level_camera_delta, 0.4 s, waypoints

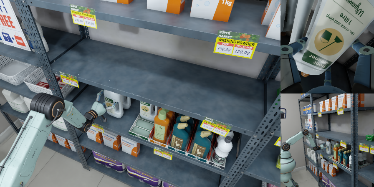R -201 925 930, 52 0 85, -85 0 52, 101, tips 0 -61 146, 48 33 146, -46 31 147. Base. Camera 1071, 0 69 72, 100 0 0

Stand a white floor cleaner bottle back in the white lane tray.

R500492499499500499484t500531497i492490500m507476498 B500500500
